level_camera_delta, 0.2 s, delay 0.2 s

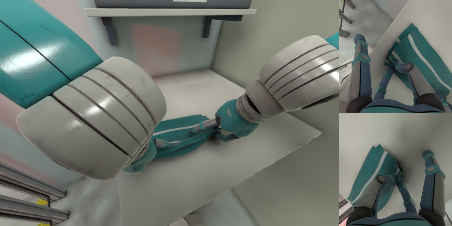R 138 260 212, -14 93 35, 10 37 -92, 0, tips 0 -6 123, 75 0 122, 0 7 122, -75 0 121. L -78 260 141, -15 92 35, -27 -38 89, 0, tips 0 3 123, 81 0 120, 0 -11 122, -75 0 122. Base. Head -6 42. Camera 296, 0 67 74, 100 0 0

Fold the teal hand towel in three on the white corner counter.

R503507492500500500500t500527478i501500500m500465468r500500500 L503507491500500500499t500474478i504500497m500535470r500500500 B500500500
